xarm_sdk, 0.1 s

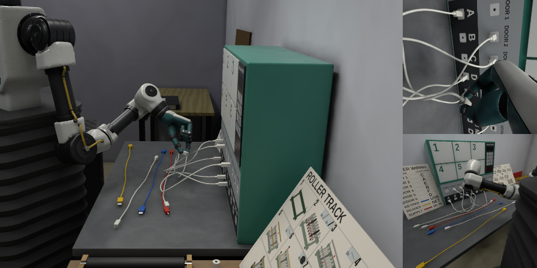R 324 -415 951, -34 -54 -77, 90 -43 -10, 1, tips 14 36 125, 17 59 126, 6 45 63, -10 42 56, -22 42 51. Base. Camera -660 -1232 1386, 77 58 -28, 61 -79 2
arm.set_servo_cartesian([324.0, -415.5, 950.7, -172.8, 38.8, 69.0])
arm.set_gripper_position(10)
arm.move_thumb(13.9, 35.9, 124.6)
arm.move_index(16.6, 58.9, 126.3)
arm.move_middle(6.4, 45.2, 63.1)
arm.move_ring(-9.7, 42.5, 55.8)
arm.move_little(-22.0, 41.8, 50.8)
base.move(0.0, 0.0, 0.0)

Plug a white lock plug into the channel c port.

arm.set_servo_cartesian([339.7, -413.1, 964.0, -170.6, 36.7, 79.4])
arm.set_gripper_position(0)
arm.move_thumb(15.9, 48.9, 120.6)
arm.move_index(17.6, 44.9, 121.3)
arm.move_ring(-9.9, 42.3, 55.9)
arm.move_little(-21.6, 41.7, 51.2)
